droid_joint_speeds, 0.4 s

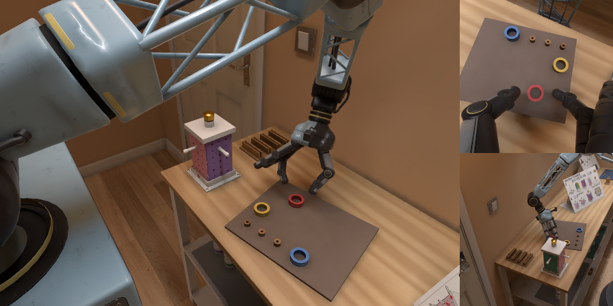R joints 4 69 28 79 -31 71 -79, 690 126 906, -46 -16 -87, -38 93 3, 61, tips 0 -43 176, 30 123 158, 0 41 178, -30 122 160. Torso joints 684. Base. Camera 158 -308 1474, 46 68 -57, 81 -58 -3

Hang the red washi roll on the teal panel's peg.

[-0.01, 0.06, -0.01, -0.09, 0.04, 0.07, 0.00, 0.59, 0.000, 0.000, 0.000, 0.000, 0.000, 0.000, 0.000, 0.000, 0.000, 0.000, 0.000, 0.000, 0.000, 0.000, 0.000, 0.000]
